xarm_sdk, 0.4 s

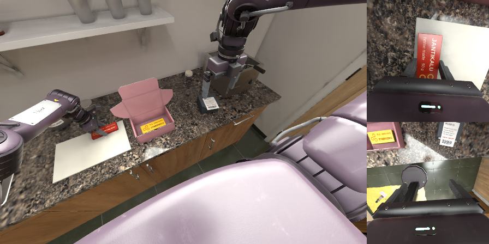R 384 -314 334, 0 0 -100, 0 -100 0, 110. L 664 205 29, 1 -21 -98, -100 -6 0, 55. Base. Camera 122 -34 631, 52 -27 -81, -45 -89 0
right.set_servo_cartesian([384.4, -313.7, 334.0, -179.8, 0.2, 0.0])
right.set_gripper_position(850)
left.set_servo_cartesian([664.3, 204.9, 29.0, 179.9, -12.0, -86.8])
left.set_gripper_position(425)
base.move(0.0, 0.0, 0.0)

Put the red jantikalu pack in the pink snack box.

right.set_servo_cartesian([384.3, -313.5, 334.0, -179.9, 0.1, 0.0])
left.set_servo_cartesian([663.0, 205.2, 46.1, 179.9, -12.0, -86.8])
left.set_gripper_position(394)
